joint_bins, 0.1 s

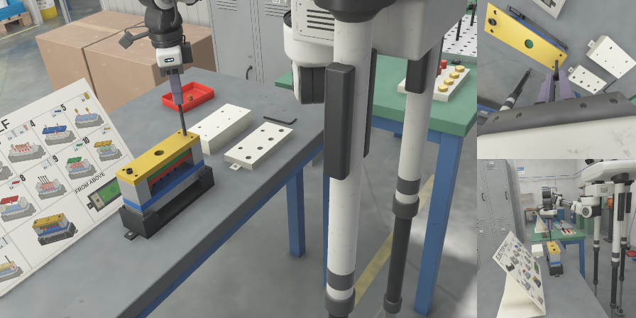R joints 57 103 -70 133 -67 95 -145, 553 72 244, 0 0 -100, 71 -70 0, 12. Torso joints 669. Base. Camera -157 702 698, 55 -62 -56, -79 -61 -10

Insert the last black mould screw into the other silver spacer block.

128 128 127 128 127 128 128 0 128 128 128 128
